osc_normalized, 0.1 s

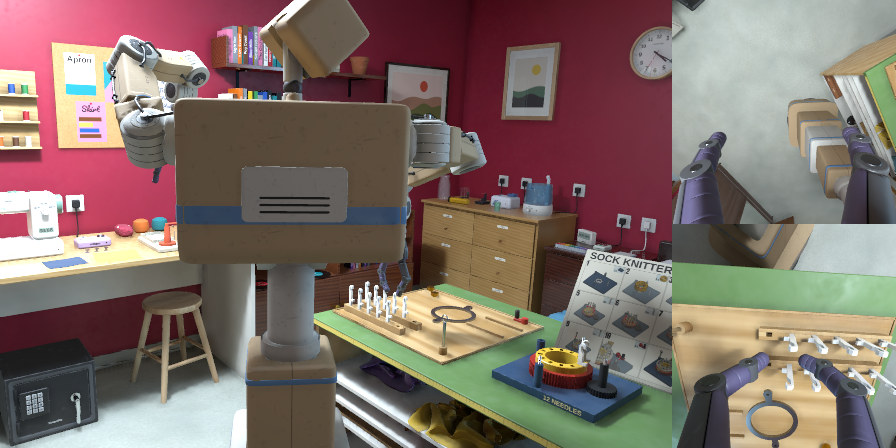R 367 -304 907, -1 0 -100, 85 52 -1, 32, tips 0 -25 146, 0 24 147. L 454 280 1205, 0 0 -100, 0 -100 0, 126, tips 0 75 146, 0 -74 147. Base. Camera -1109 48 1380, 97 -12 -19, -12 -99 2

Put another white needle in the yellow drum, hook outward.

[0.015, 0.016, -0.030, 0.002, -0.002, -0.004, 0.49, 0.000, 0.000, 0.000, 0.000, 0.000, 0.000, 0.000, 0.000, 0.000, 0.000, 0.000, 0.000, -1.00, 0.000, 0.000, 0.000, 0.000, 0.000, 0.000, 0.000, 0.000, 0.000]
